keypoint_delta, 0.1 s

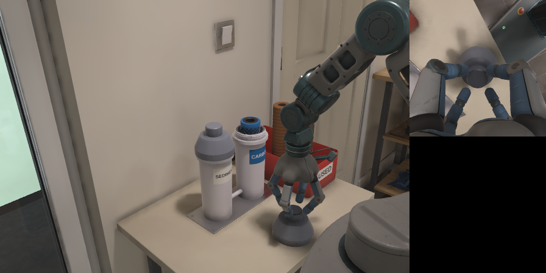R 209 620 842, 0 100 -1, -56 -1 -83, 50, tips 0 -35 156, 34 0 156, 0 34 156, -34 0 156. Camera 716, -2 43 90, 100 5 0

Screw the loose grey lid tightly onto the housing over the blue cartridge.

R500518500502500504498500496t500497502i504500502m500504502r496500502
